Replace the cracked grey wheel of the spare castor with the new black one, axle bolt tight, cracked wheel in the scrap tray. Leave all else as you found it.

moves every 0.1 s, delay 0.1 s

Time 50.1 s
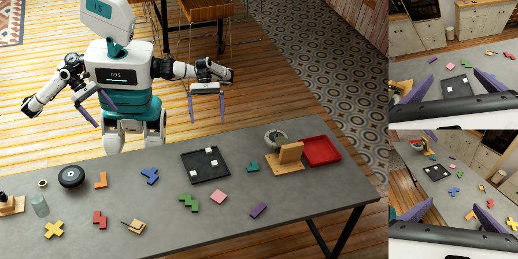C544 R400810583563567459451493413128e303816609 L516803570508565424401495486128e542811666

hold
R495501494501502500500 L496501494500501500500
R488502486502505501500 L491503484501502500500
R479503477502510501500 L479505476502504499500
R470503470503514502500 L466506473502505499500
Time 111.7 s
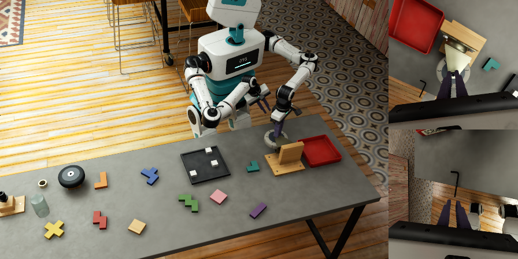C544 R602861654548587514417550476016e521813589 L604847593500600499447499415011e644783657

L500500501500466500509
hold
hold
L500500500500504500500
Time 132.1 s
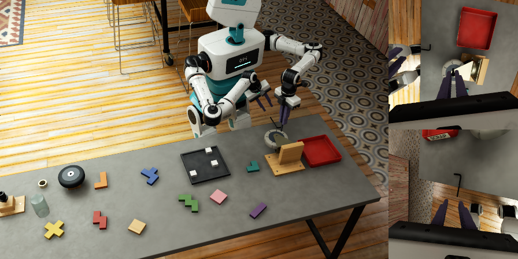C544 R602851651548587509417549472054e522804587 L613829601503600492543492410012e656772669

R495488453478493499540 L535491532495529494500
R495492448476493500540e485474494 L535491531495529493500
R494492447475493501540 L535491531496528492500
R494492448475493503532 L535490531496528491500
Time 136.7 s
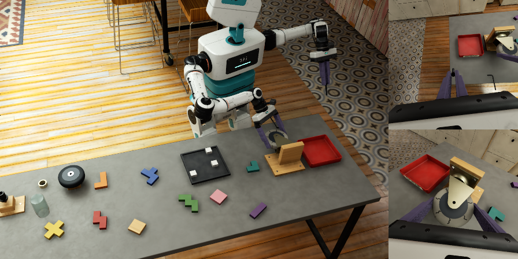C544 R606857591546575453428500431119e512794584 L671813651518587454407500464012e675786749

R496499513
R497498517e507497501
R499498522
R502498525
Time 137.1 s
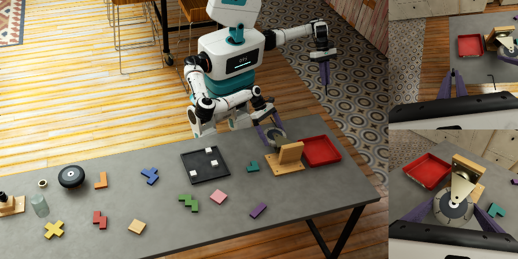C544 R604857597545576453427500431119e516794584 L671813651518587454407500464012e675786749

R506498530
R512498532
R524498528500498500500
R537497519500496500500e532497513
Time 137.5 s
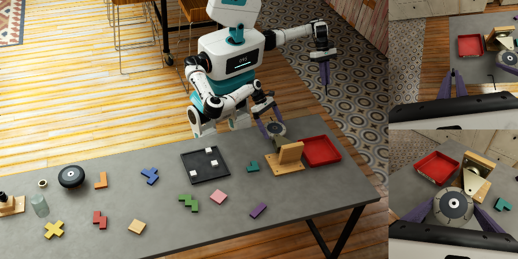C544 R608856611545576453428500431119e529796588 L671813651518587454407500464012e675786749

R545496510500494500500
R549495504500494499500
R550494501500494499500
R550494500500493499500
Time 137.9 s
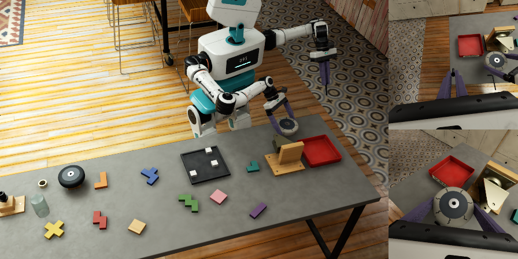C544 R628855614548576457433500426119e541795595 L671813651518587454407500464012e675786749

R549495494500493499500
R546497486499494499500
R538498476499496498500
R529499470
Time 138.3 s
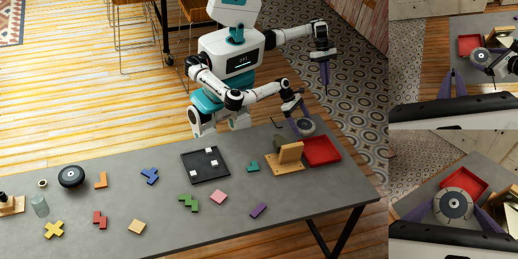C544 R647855611551577461440500420119e548795600 L671813651518587454407500464012e675786749

R521500464
R516501463
R513501464
R511501469
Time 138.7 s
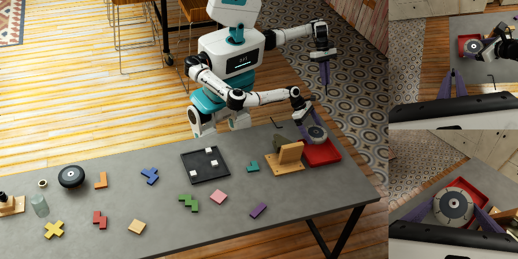C544 R657855597552576462441500419119e550797602 L671813651518587454407500464012e675786749

R508500477
R505499485
R502498492
R500498497
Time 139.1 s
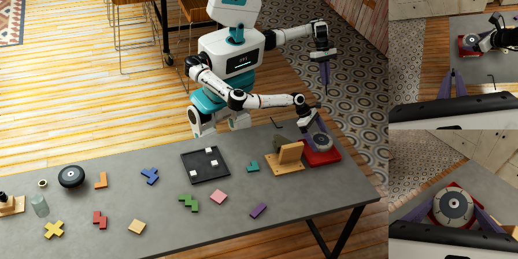C544 R661856587553576462441500419119e551798603 L671813651518587454407500464012e675786749

hold
hold
hold
R500504500
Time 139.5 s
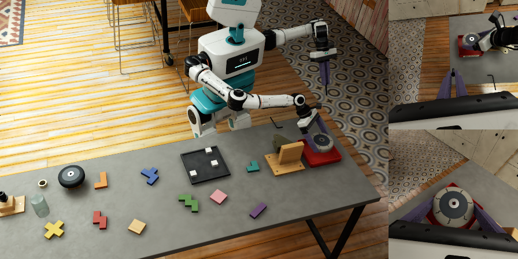C544 R661856586553576461441500419119e551798603 L671813651518587454407500464012e675786749

R500510501
R500517501
R500520501
R500517501
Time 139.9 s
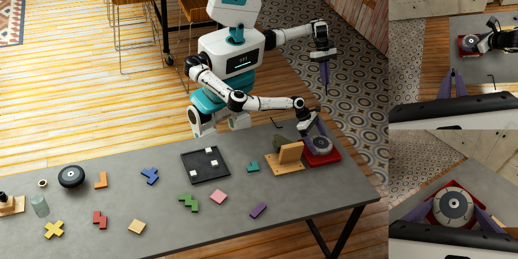C544 R661862586553576461441500419119e552801604 L671813651518587454407500464012e675786749

R500512500
R499508500
R499506500
R500504500
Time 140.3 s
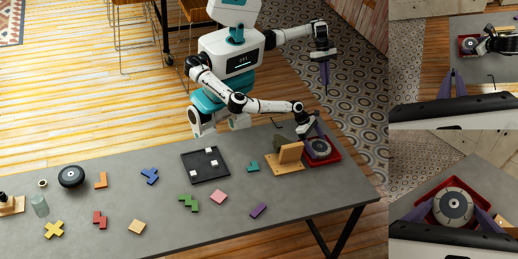C544 R661869586553576461441500419119e552805605 L671813651518587454407500464012e675786749

R500502500
hold
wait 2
R500500501500500500510
hold
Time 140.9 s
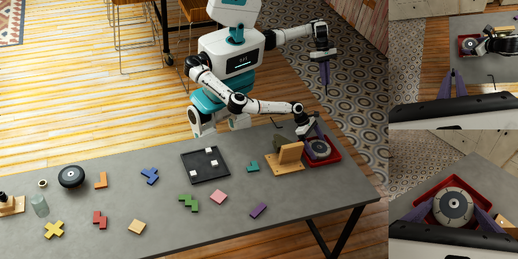C544 R661869586553576461441500419119e552805605 L671813651518587454407500464012e675786749

hold
hold
hold
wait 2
R500494500
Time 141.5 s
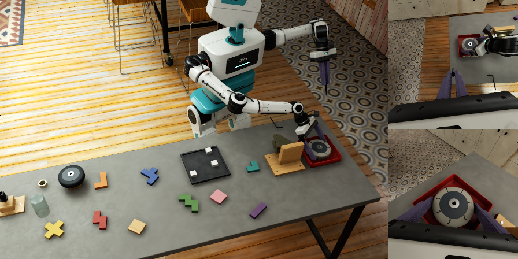C544 R661869586553576461441500419128e552805605 L671813651518587454407500464012e675786749

R500487499e500489497
R500480499
R499476500
R498471501
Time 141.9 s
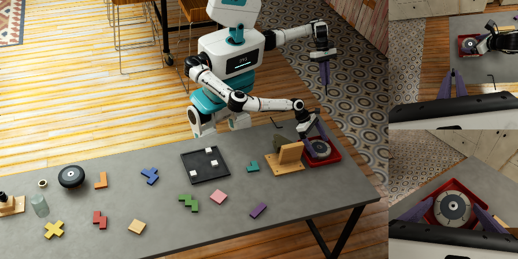C544 R662863586553575461441500419128e552801604 L671813651518587454407500464012e675786749

R496467502
R493460505
R490454507
R484454505
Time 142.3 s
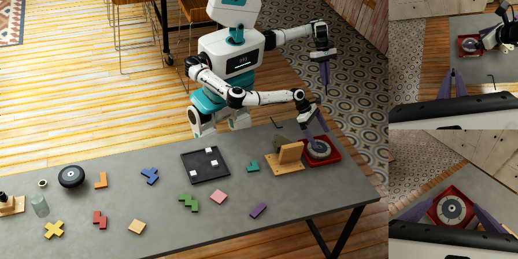C544 R658844588553575461441500419128e549791600 L671813651518587454407500465012e675786749

R477458502
R467467495500503500500
R459477489500505501500
R454485485500506501500
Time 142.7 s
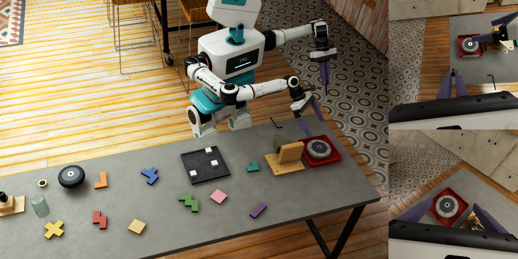C544 R645829587552575459438500422128e538782593 L671813651517587453406500465012e675786749

R452492483500506501500
R451495482500506501500
R451495482501506501500e460493487
R451495482501506500500
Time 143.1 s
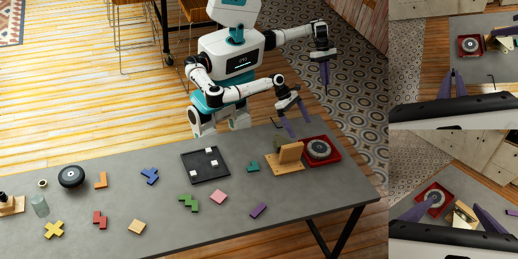C544 R623825580548575455431500427128e520780586 L671813651517587453407500465012e675786749

R451495482500506500500
R451495482500506501500
R451495482500506501500
R451495482500506501500
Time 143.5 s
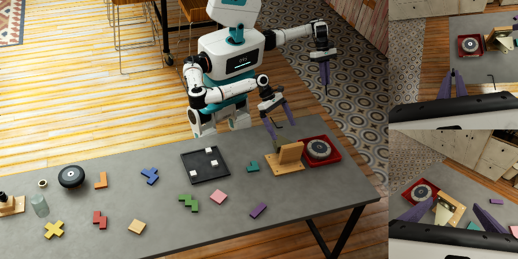C544 R602822572544575451425500433128e500780583 L671813651517587453407500465012e675786749

R451495482500506501500
R452495482500506500500e456498506
R452494482500506500500
R451494482500506500500
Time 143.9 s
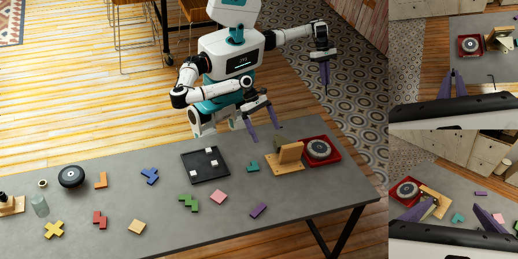C544 R580820564540575447420500440128e480780586 L671813651518587454407500464012e675786749

R452494483500506500500
R457495485500505500500
R463496487500504501500
R473497490500504501500
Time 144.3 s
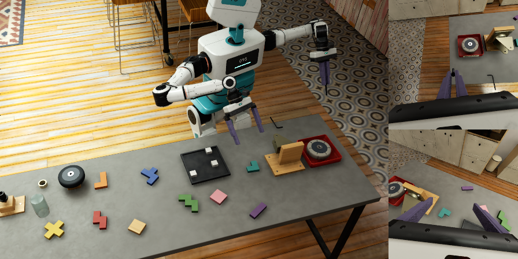C544 R563818559537574444416500445128e466782591 L671813651517587453406500465012e675786749

R483498493
R492499497500501500500
hold
hold
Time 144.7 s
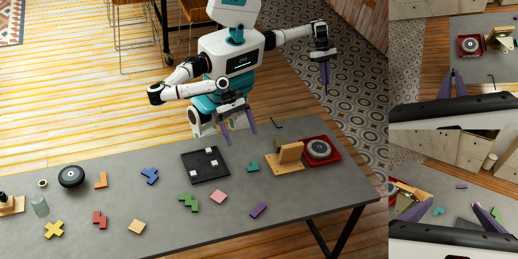C544 R556817556535574443415500448128e459783594 L671813651518587454407500464012e675786749

hold
B500500503
B500500510
B500500520
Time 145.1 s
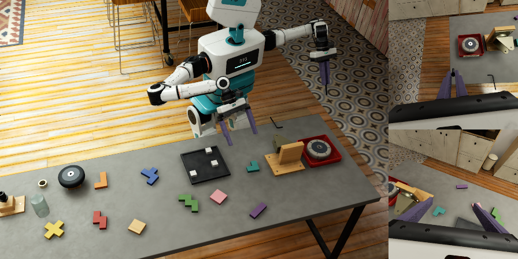C544 R558817556536574443415500447128e461783593 L672813653518587454407500463012e675786751

R501500500 L501500501 B500500530
B500500540
R501500500 B500500549
L500500501 B500500557
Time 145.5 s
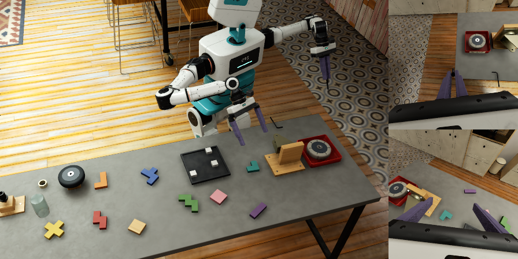C544 R572817558541574447421500439128e470783587 L676813666523587456411500454012e671786761

R501500501 B500500564
B500500570
B500500574
B500500577
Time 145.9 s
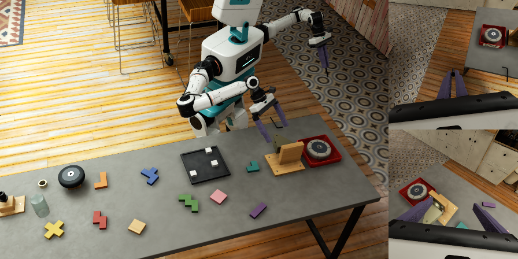C544 R601817567551574456435500424128e494783574 L681813693531587461422500437012e657786784

B500500578
L500500501 B500500578
B500500576
B500500573
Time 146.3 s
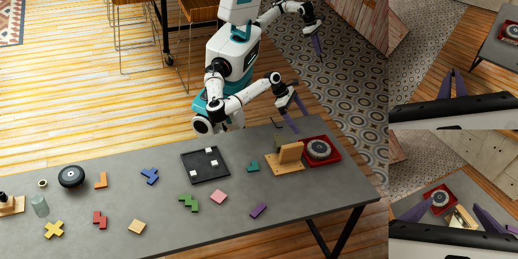C544 R632817584559574470455500411128e526783566 L679813726539587470439500421012e634786809

B500500569
L500500499 B500500564
B500500557
B500500549
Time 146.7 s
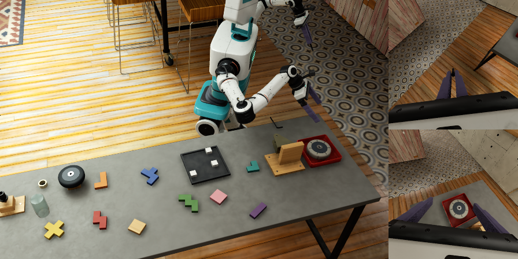C544 R654817605564574483474500403128e555783565 L671813754545587478457500410012e609787825

B500500540
R500500499 B500500530
L500500499 B500500520
R499500499 B500500509
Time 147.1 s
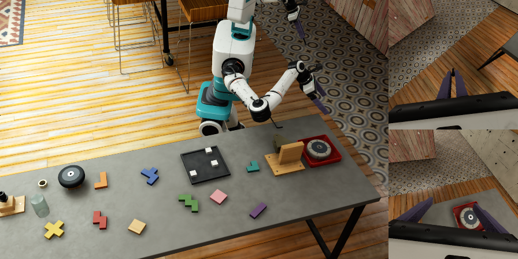C544 R665817619566574490486500401128e574783568 L664813768547587484468500405012e591786833

R499500499 L501500499 B496500502
B488500499
L499499500 B477500500
B465500500
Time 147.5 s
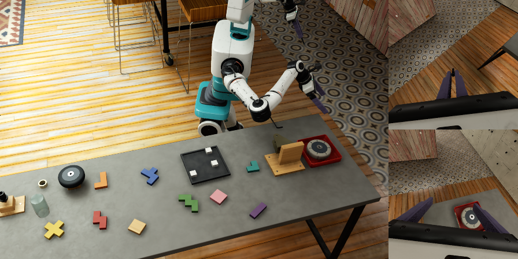C544 R662817619566575491486500401128e572783568 L661813768547587484468500405012e589786833

B456500500
B448500500
B442500500
B438500500
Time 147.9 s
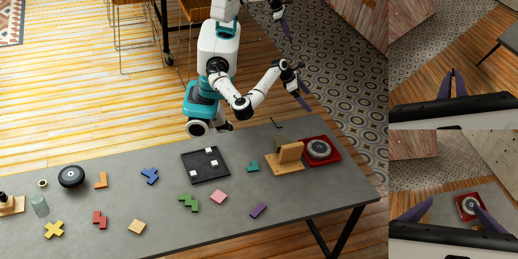C544 R638817622566574491486500401128e547783572 L637813772547587484468500405012e564786837

B436500500
B435500500
B436500500
B440500500
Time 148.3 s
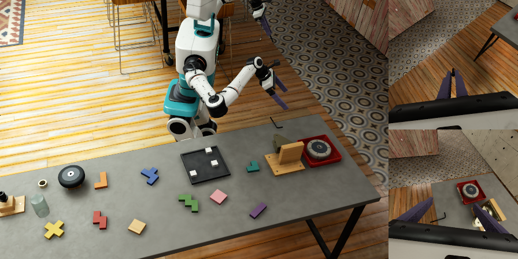C544 R609817627566574491486500401128e519783576 L608813776547587484468500405012e536786841

B446500500
B453500500
B461500500
B471500500
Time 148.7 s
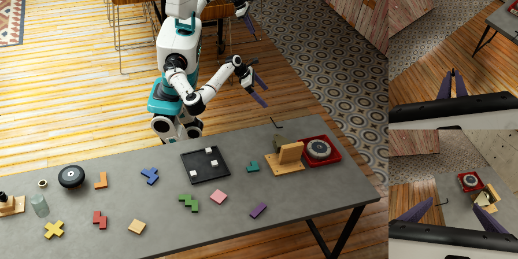C544 R590817630566574491486500401128e501783578 L589813779547587484468500405012e518786844

B481500500
B492500499
B499500493
B501500481
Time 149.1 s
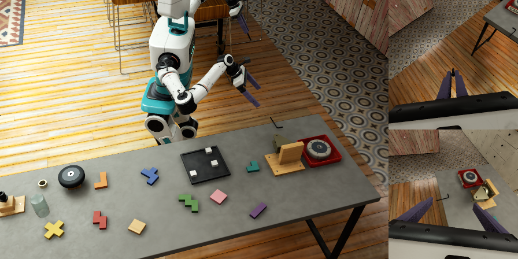C544 R582816630566574490486500401128e492783580 L582813780547587484468500405012e509786845

R500500499 L501500499 B500500466
B500500453
R499500498 B500500443
L500500499 B500500435
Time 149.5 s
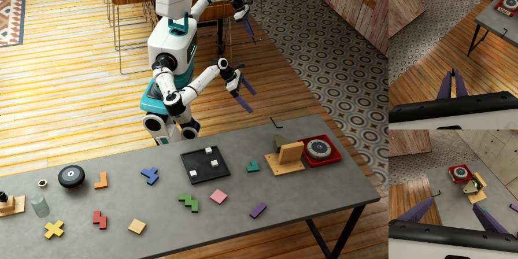C544 R572817617565574483474500403128e479783577 L590813765545587479457500410012e522786840

L500500499 B499500430
B499500428
B500500430
B500500435
